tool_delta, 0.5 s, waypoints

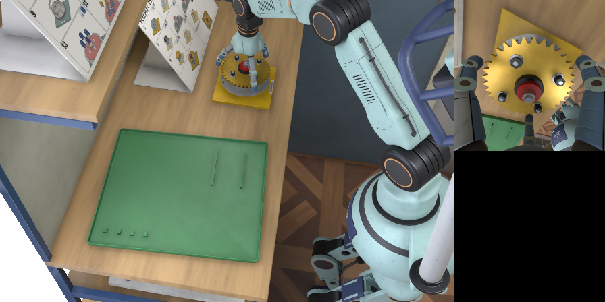R 71 1176 1181, 0 100 0, 96 0 -28, 142, tips 0 -87 144, 75 44 144, -76 43 144. Base. Camera 1255, 1 81 59, 100 -1 0

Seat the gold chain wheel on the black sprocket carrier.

R500500500500500500486t500520507i472484509m530483509 B500500500
